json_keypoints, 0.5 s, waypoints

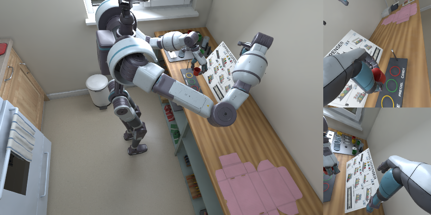R 724 -194 1230, 1 -1 -100, 64 77 0, 119, tips 21 -14 152, 30 130 154, 6 130 155. L 555 3 996, 0 0 -100, -58 82 0, 45, tips 21 -24 153, 30 -88 154, 5 -89 154. Base. Camera -134 -870 2012, 24 51 -83, 94 -34 7
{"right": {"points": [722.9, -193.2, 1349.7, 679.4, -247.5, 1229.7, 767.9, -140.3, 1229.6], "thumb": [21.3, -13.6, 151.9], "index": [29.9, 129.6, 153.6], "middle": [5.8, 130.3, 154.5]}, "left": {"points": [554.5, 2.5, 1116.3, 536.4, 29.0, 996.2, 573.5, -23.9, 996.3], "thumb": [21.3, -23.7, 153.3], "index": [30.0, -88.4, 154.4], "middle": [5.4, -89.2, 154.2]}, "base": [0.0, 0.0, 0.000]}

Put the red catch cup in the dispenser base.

{"right": {"points": [722.8, -193.0, 1349.8, 679.4, -247.3, 1229.8, 767.9, -140.1, 1229.8], "thumb": [21.2, -13.5, 151.9], "index": [30.0, 129.5, 153.6]}, "left": {"points": [526.1, -68.2, 1050.2, 511.0, -49.4, 930.0, 541.2, -88.8, 930.3], "thumb": [22.0, -36.0, 151.5], "index": [29.7, -80.7, 152.8], "middle": [5.7, -84.7, 153.2]}, "base": [-0.1, 0.1, 0.000]}
